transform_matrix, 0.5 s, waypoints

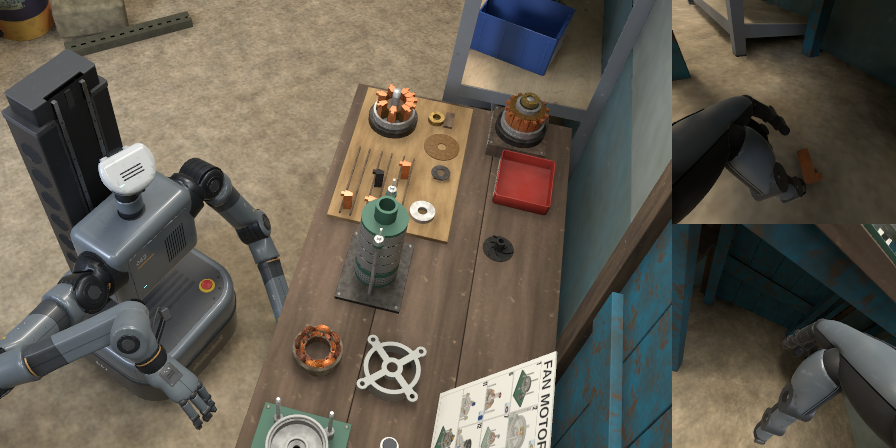R 478 -288 645, 0 0 -100, 100 0 0, 96, tips 17 -13 122, 29 106 123, 6 107 125, -18 107 121. L 588 296 51, 67 -4 -74, 5 -99 10, 40, tips 17 -8 123, 27 -85 125, 6 -44 75, -13 -40 67. Base. Camera 1036 -689 2143, -30 52 -80, 83 56 5
right matrix: 0.000 1.000 -0.001 0.478 1.000 0.000 0.000 -0.288 0.000 -0.001 -1.000 0.645; gripper: 0.096; thumb: 0.017 -0.013 0.122; index: 0.029 0.106 0.123; middle: 0.006 0.107 0.125; ring: -0.018 0.107 0.121
left matrix: 0.744 0.048 0.666 0.588 0.099 -0.994 -0.040 0.296 0.661 0.096 -0.745 0.051; gripper: 0.040; thumb: 0.017 -0.008 0.123; index: 0.027 -0.085 0.125; middle: 0.006 -0.044 0.075; ring: -0.013 -0.040 0.067
base: 0.000 0.000 0.000

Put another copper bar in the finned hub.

left matrix: 0.744 0.048 0.666 0.623 0.104 -0.993 -0.045 0.294 0.659 0.103 -0.745 0.012; ring: -0.013 -0.040 0.066
